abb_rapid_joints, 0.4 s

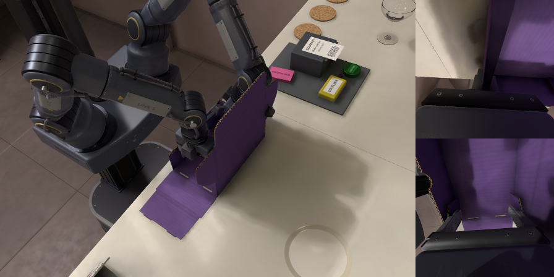R joints -17 37 6 103 -28 51 -45, 439 -73 49, 0 0 -100, 100 -5 0, 110. L joints -14 45 -4 95 -12 71 19, 399 127 26, -43 1 -90, -5 -100 1, 9. Torso joints 494. Base. Camera 862 -508 940, -40 46 -79, 82 56 -10
T_ROB_R: MoveAbsJ [-17.2,37.3,5.6,102.8,-28.4,51.5,-44.9], vmax, fine, tool0;
T_ROB_R: g_MoveTo 109.5;
T_ROB_L: MoveAbsJ [-14.2,44.6,-4.4,94.7,-11.5,70.7,18.9], vmax, fine, tool0;
T_ROB_L: g_MoveTo 9.2;
Set_torso [493.6];
Set_base [0.0,0.0,0.0];

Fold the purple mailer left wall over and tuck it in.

T_ROB_R: MoveAbsJ [-17.9,38.0,5.8,102.3,-28.3,51.6,-44.1], vmax, fine, tool0;
T_ROB_R: g_MoveTo 110.0;
T_ROB_L: MoveAbsJ [-14.1,44.8,-4.4,94.4,-11.4,71.0,18.7], vmax, fine, tool0;
T_ROB_L: g_MoveTo 0.2;
Set_base [0.1,0.0,0.0];
